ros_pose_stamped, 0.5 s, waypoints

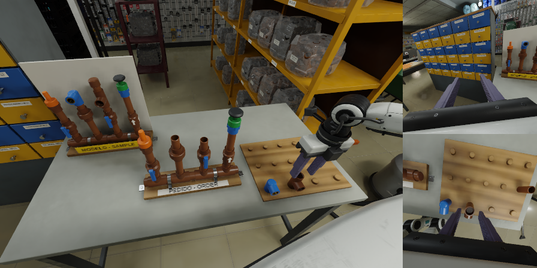R 300 -474 104, 0 0 -100, -24 -97 0, 53. L 415 485 244, 96 21 -20, 21 -98 0, 62. Base. Head -24 45. Camera 144 -33 606, 65 -29 -71, -41 -91 0
right_pose: {position: {x: 0.3002, y: -0.4740, z: 0.1037}, orientation: {x: -0.993, y: 0.119, z: -0.002, w: 0.002}}
right_gripper: {position: 0.0529}
left_pose: {position: {x: 0.4154, y: 0.4854, z: 0.2436}, orientation: {x: -0.772, y: -0.082, z: -0.627, w: 0.068}}
left_gripper: {position: 0.0624}
base: {forward: 0.0000, left: 0.0000, turn_left: 0.000}
head: {pan: -0.417, tilt: 0.786}

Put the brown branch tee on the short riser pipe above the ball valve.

right_pose: {position: {x: 0.3013, y: -0.4734, z: 0.0526}, orientation: {x: -0.992, y: 0.123, z: -0.002, w: 0.002}}
base: {forward: -0.0001, left: 0.0000, turn_left: 0.000}
head: {pan: -0.415, tilt: 0.785}
